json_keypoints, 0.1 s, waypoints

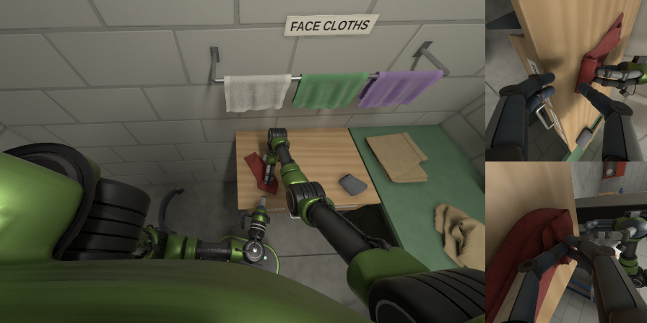R 464 -24 835, -86 -4 -51, -51 -3 86, 0, tips 0 -5 146, 12 7 147, -12 6 148. L 339 -15 843, 70 -1 -72, 72 -1 70, 34, tips 0 26 145, 12 -25 147, -12 -25 147. Base. Head 14 60. Camera 98 17 1637, 48 12 -87, 24 -97 0
{"right": {"points": [567.7, -19.3, 895.4, 469.4, -23.7, 826.0, 459.3, -24.3, 843.2], "thumb": [0.0, -5.0, 145.8], "index": [11.5, 6.6, 147.0], "middle": [-11.5, 6.2, 147.6]}, "left": {"points": [255.1, -13.5, 929.2, 358.2, -14.9, 862.1, 319.3, -14.6, 824.3], "thumb": [0.0, 26.4, 145.4], "index": [11.5, -25.1, 146.8], "middle": [-11.5, -25.0, 147.0]}, "base": [0.0, 0.0, 0.000], "head": [0.243, 1.046]}

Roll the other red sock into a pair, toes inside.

{"right": {"points": [571.0, -18.8, 896.4, 473.4, -22.8, 826.0, 463.1, -23.2, 843.2], "thumb": [0.0, 23.7, 127.4], "index": [11.5, -16.0, 134.8], "middle": [-11.5, -17.1, 134.3]}, "left": {"points": [266.3, -16.0, 929.5, 366.5, -17.2, 859.5, 332.7, -17.2, 826.9], "thumb": [0.0, 21.4, 144.4], "index": [11.5, -20.1, 145.8], "middle": [-11.5, -20.0, 146.0]}, "base": [0.1, -0.4, 0.000], "head": [0.248, 1.047]}
